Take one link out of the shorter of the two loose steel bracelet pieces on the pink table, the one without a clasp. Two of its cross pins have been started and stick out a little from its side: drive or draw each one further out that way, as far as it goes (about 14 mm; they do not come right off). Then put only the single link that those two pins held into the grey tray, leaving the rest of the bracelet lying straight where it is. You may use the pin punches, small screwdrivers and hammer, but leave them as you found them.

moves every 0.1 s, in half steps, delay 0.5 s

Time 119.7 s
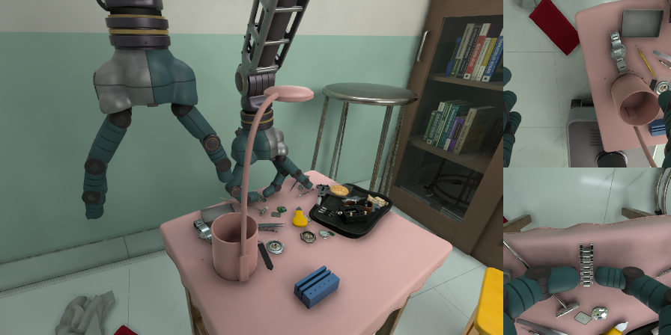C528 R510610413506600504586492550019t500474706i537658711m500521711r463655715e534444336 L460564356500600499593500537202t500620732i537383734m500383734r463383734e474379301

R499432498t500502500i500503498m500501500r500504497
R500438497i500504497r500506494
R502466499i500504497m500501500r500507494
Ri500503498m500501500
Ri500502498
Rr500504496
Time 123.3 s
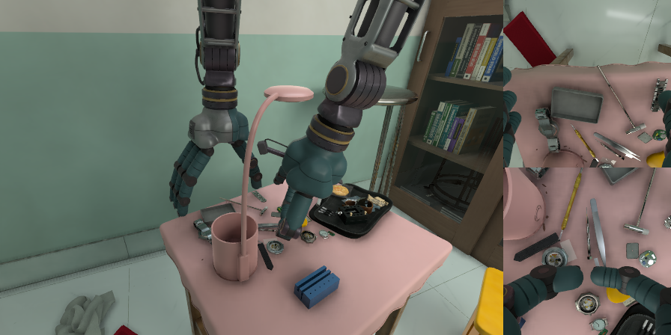C528 R522602373472596510521496598008t500480708i537660711m500517711r463664706e576412352 L481598402496600497587506550202t500620732i537383735m500383735r463383735e497436320

hold
hold
R499496498
hold
R499498498
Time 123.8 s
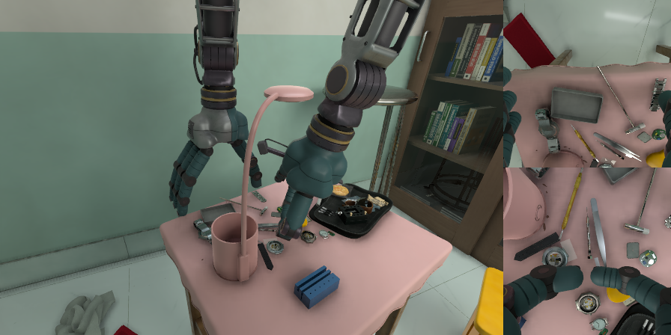C528 R522602373472596509521497598008t500480708i537664707m500517711r463664706e576412352 L480597402496600498587504550202t500620732i537383735m500383735r463383735e496435320

R496506501 L497498497
R491516505 L497502497
R491520508 L495504497
R492518509 L495504497
R494514505 L495502497
R494510499 L497502497
R496506498 L497504497
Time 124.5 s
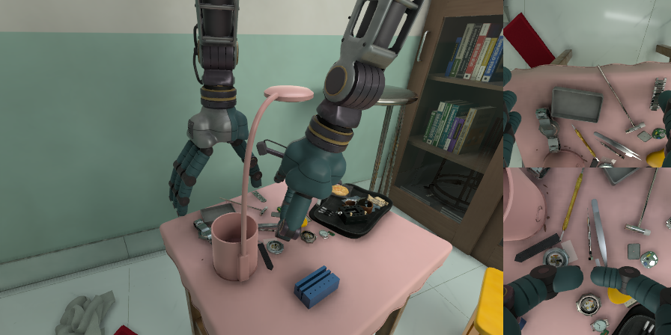C528 R521602373472596509521497598008t500480708i537664707m500517711r463664706e576412352 L480597401496600498587504550202t500620732i537383735m500383735r463383735e496434320

R497506500 L497502497
R497506500 L497500497
R497506500
hold
R499504498
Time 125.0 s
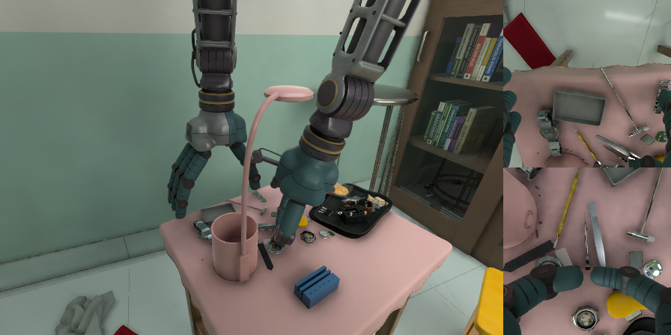C528 R519608375472596509521497598008t500480708i537664707m500517711r463664706e574418353 L479599401496600498587504550202t500620732i537383735m500383735r463383735e495436320

hold
Rt500499502 L499496498
hold
Rt500503502m500495500
Rt500504501
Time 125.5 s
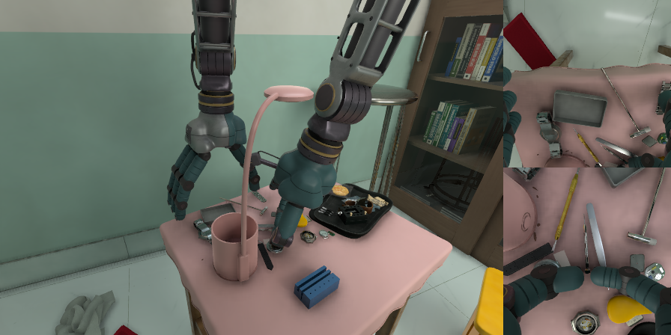C528 R519609375472596509521497598007t500481707i537664707m500517711r463664706e574420353 L479600401496600498587504550202t500620732i537383735m500383735r463383735e495437320

Rm500495500
Rt500504501m500495500
Rt500501499i500499501m500495497r500499502
Rt500507495i500495504m500485490r500494506
Rt500514490i500490508m500475483r500490508
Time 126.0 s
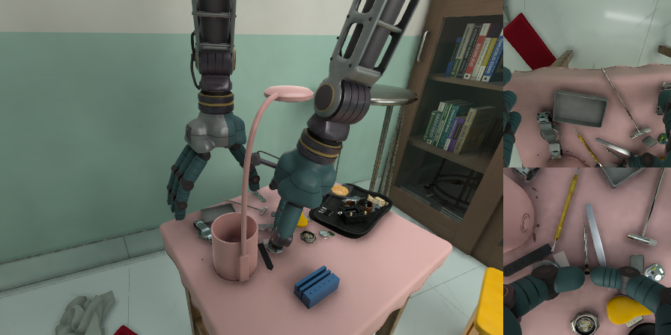C528 R518609375472596509521497598005t500482707i537664707m500516711r463664706e574420353 L479600401496600498587504550202t500620732i537383735m500383735r463383735e495437320

Rt500516489i500489509m500473481r500490508
Rt500517489i500490508m500472481r500490508
R501498494i500490507r500490508
R501478494i500489507r500490508
R501456494i500489507r500490508
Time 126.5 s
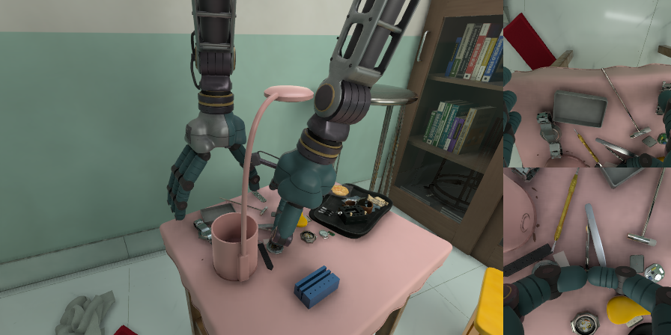C528 R518610376472596509521497598000t500485707i537663708m500512711r463664707e574420353 L479600401496600498587504550202t500620732i537383735m500383735r463383735e495437320

R500442497i500489507m500472481r500490507
R499444506498498501500i500489506r500489507
R505466542499486498500i500490505r500489507
R514488581500472497500i500493503r500489507
R520500605500464497500i500493503r500489506
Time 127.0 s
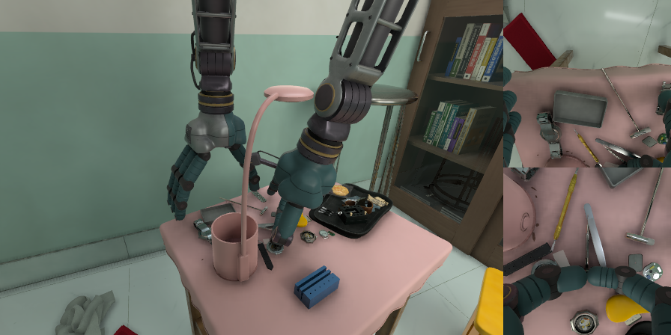C528 R519608375473596510521495598000t500485708i537645721m500512711r463655715e572418352 L479600401496600498587504550202t500620732i537383735m500383735r463383735e495437320

R524500606500464497500
R523498605503464497500i500496502r500494503
R520498605506466498500r500494502
R520500605506466498500
R518500603506468498500r500495502
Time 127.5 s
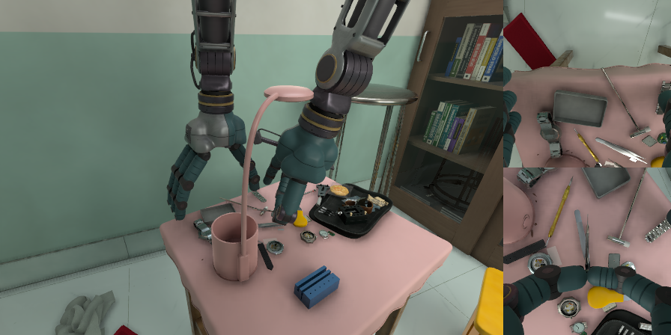C528 R520598383473596508511495599000t500485708i537630730m500512711r463638726e578411352 L479600401496600498587504550202t500620732i537383735m500383735r463383735e495437320

R518500596506470498500
R514500588506472498500
R508508561507480499500
R498524522
R490534498507500499500
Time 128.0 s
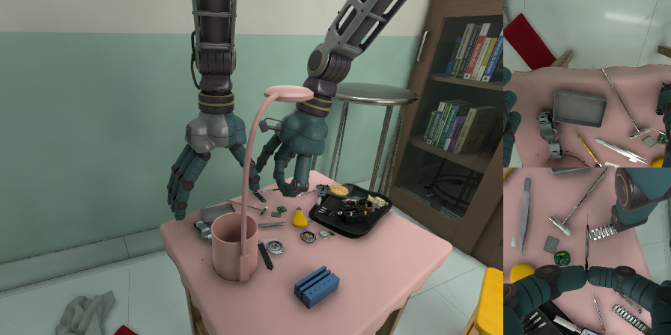C528 R525599412475597498475496597000t500485708i537625732m500512711r463626731e591429356 L479600401496600498587504550202t500620732i537383735m500383735r463383735e495436320

R488536492
R491524495
Rt500516489i500499500m500475483r500499500
Rm500474482
Ri500499500m500475483
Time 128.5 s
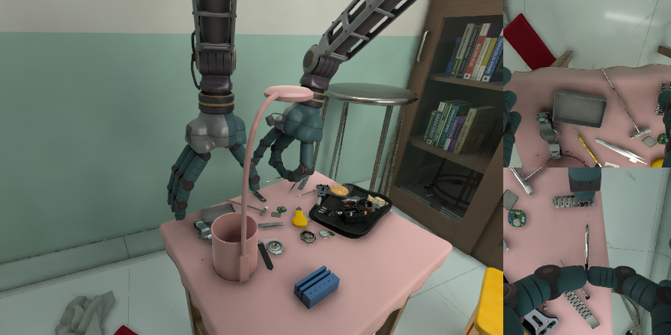C528 R529601430477597493454496589000t500485708i537625732m500512711r463624732e590450356 L479600401496600498587504550202t500620732i537383735m500383735r463383735e495436320

Rt500513492i500495502m500479487r500496502
Rt500510494i500492503m500484491r500493503
Rt500508495i500496502m500487492r500496502
R497498497i500501500r500501500 L502498496
R497498497500498500500i500504498r500504498 L503500495
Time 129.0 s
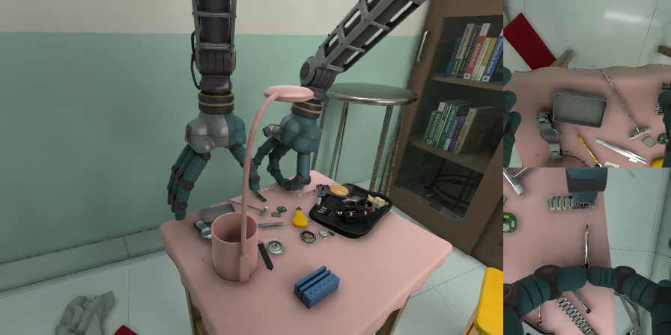C528 R527607429477597495455494589000t500485708i537623732m500512711r463623733e588453355 L479600401496600498587504550202t500620732i537383735m500383735r463383735e495436320

R497498497500496500500i500504498r500504498 L505500493
R499496498500494500500 L505500493
R497498497 L503502495
R496498495500496500500t500509494i500502499m500486491r500502499 L499506496
R496498495502496499500t500508495i500501500m500487493r500501500 L497510497
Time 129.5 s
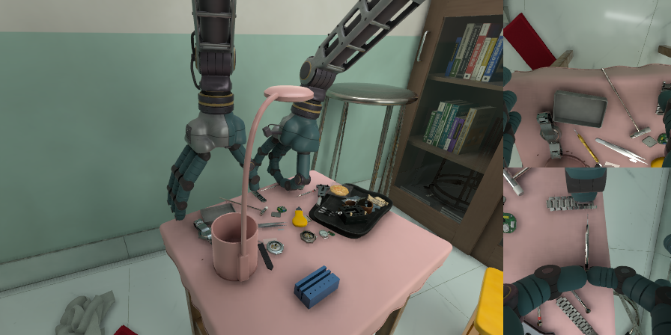C528 R527608430477597496455493589000t500485708i537619734m500512711r463619735e588453355 L479600401496600498587504550202t500620732i537383735m500383735r463383735e495437320

R497498497502496499500i500501500 L496510495
L498510494
L499508496
Rr500501500 L499508496
L498512494
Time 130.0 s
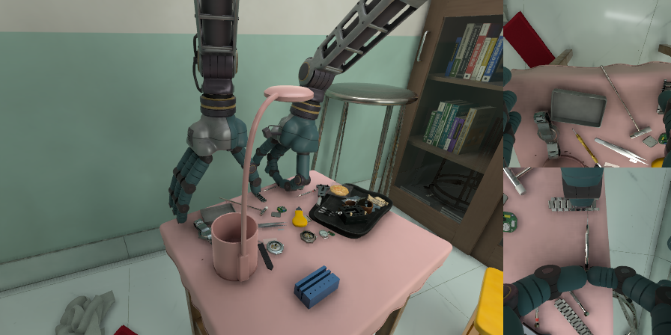C528 R526608429477597494451494587000t500485708i537622733m500512711r463622733e587455355 L480602400496600498587504550202t500620732i537383735m500383735r463383735e496437320

L497514493
L497516493
L497514493497498505500t500498501
hold
Lt500497502
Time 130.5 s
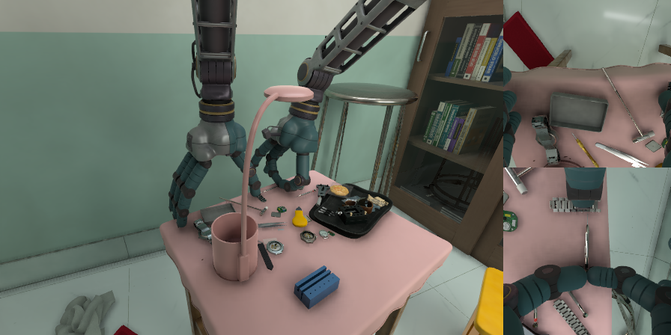C528 R526608429478597494450494586000t500485708i537624732m500512711r463624733e586456354 L480604400497600498587503550202t500620732i537383735m500383735r463383735e495439320

Lt500496502
hold
R499498498 Lt500495502
Lt500495502
R500498497 Lt500495502
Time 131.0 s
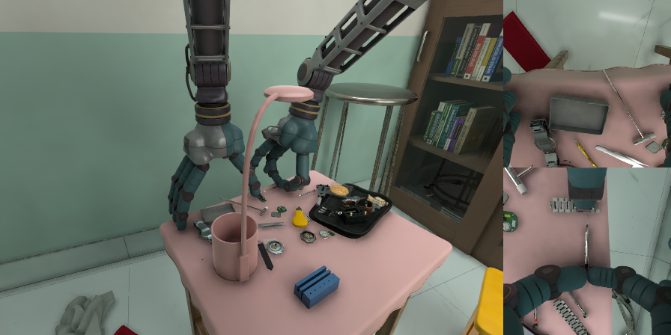C528 R526608429478597494450494586000t500485708i537624732m500512711r463625733e586456354 L479606400500600500587500550202t500622731i537383735m500383735r463383734e492440320

Lt500495502
R499496498 Lt500495502
R497496497 Lt500495502
R496496495 Lt500494502
R496496495
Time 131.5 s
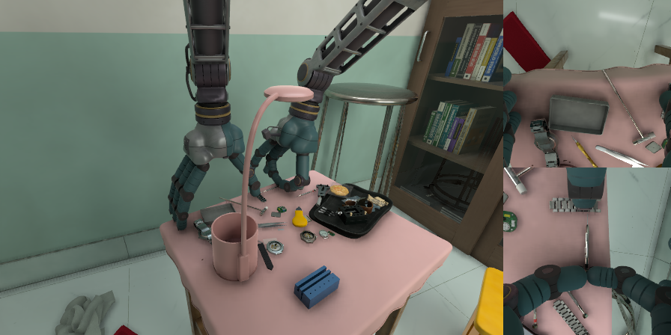C528 R526609429478597494450494586000t500485708i537624732m500512711r463625733e586456354 L479606400500600500587500550202t500621731i537383735m500383734r463383734e492440320

hold
R497496497
hold
Lt500494503r500501501
hold
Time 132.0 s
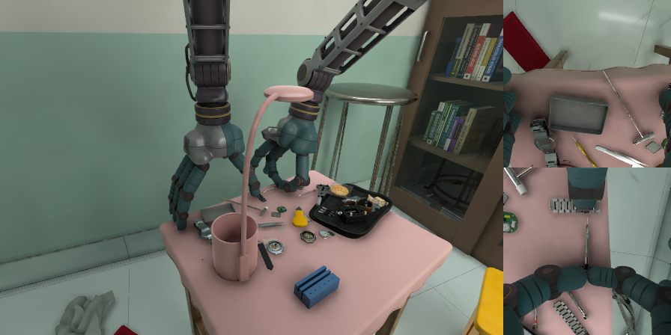C528 R526609429478597494450494586000t500485708i537624732m500512711r463625733e586456354 L479606400500600500587500550202t500620732i537383735m500383734r463383734e492440320

R499498496 Lm500501501r500502501
R499500496
hold
Lm500501500
Lm500501500r500501500
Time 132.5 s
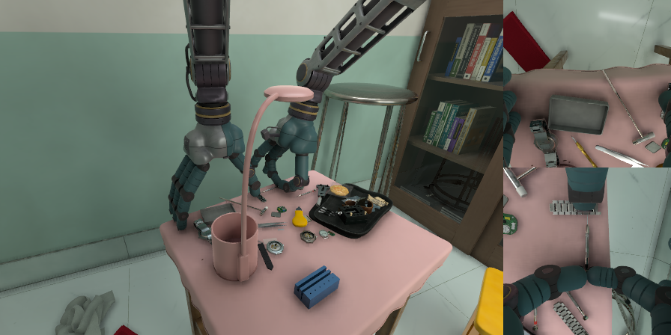C528 R525609429478597494450494586000t500485708i537624732m500512711r463625733e586456354 L479606400500600500587500550202t500620732i537383735m500383734r463383735e492440320

hold
Rt500506496m500491495 Lt500494502m500501500
Rt500502499m500497499
Rt500499500m500501500
Rt500498500 Lr500502500
Rt500497500m500503500 Lt500494503
Rt500497500i500503499m500504500r500503499
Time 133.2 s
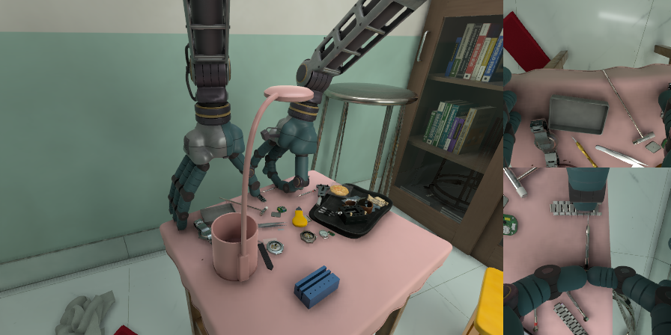C528 R525609428478597494450494586000t500485708i537624732m500512711r463625733e586456354 L479606400500600500587500550202t500620732i537383735m500383735r463383735e492440320

Rt500495500i500512494m500505500r500511494 Lt500493503
Ri500511495
hold
Rt500499500
Lt500494502r500500501
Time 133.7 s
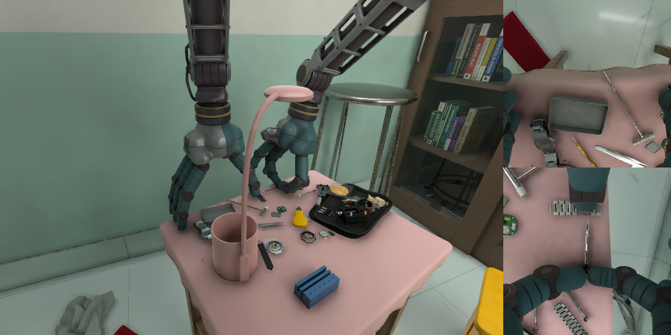C528 R525609428478597494450494586001t500483708i537624732m500513711r463625733e586456354 L479606400500600500587500550202t500620732i537383735m500383734r463384734e492440320

Rt500501500i500505497r500506497
Ri500516489r500516490
Ri500519488r500517489
Rr500513491
Ri500508494r500509494 L498512491
R506498501i500506495r500508494
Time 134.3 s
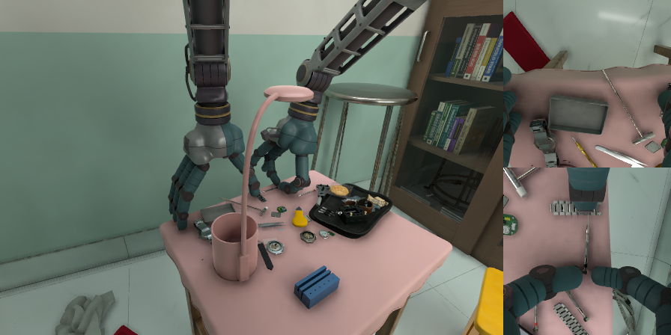C528 R525609428478597494450494586010t500479708i537635727m500518711r463635727e586456354 L479606400500600500587500550202t500619732i537383735m500383734r463384734e492439320

R515498506i500507494r500507494 Lt500495502
R516496507i500506495r500504496
Ri500503497r500506494
R502496499r500504496
Lr500501500
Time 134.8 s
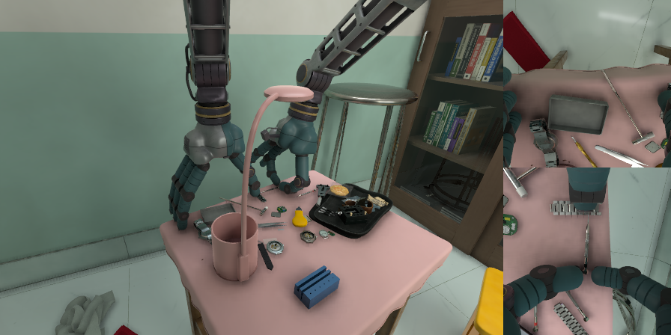C528 R525609428478597494450494586010t500480708i537655715m500518711r463655714e586456354 L479606400500600500587500550202t500619732i537383735m500383734r463383735e492440320

Rr500504497
Rt500502500i500502498m500497499r500508493
Rt500505500m500494499 Lt500496502
hold
Rt500504500m500495500
